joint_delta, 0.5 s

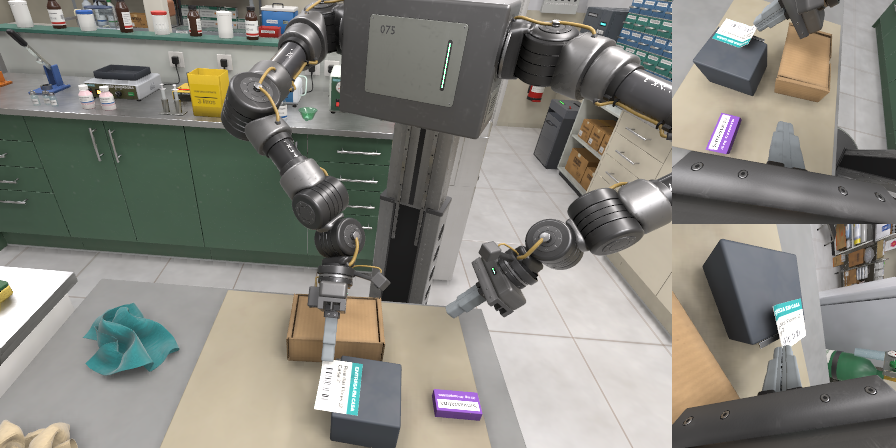R joints 77 -3 -121 75 -24 -44 42, 630 80 110, 69 29 -67, 61 26 75, 0. L joints 75 63 -113 118 -21 -9 66, 449 249 146, 29 -58 -77, -90 -44 0, 0. Torso joints 918. Camera 1036 287 682, -75 -37 -55, -47 88 4

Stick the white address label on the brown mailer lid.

R505503507509491498503500 L500500500501500500500501
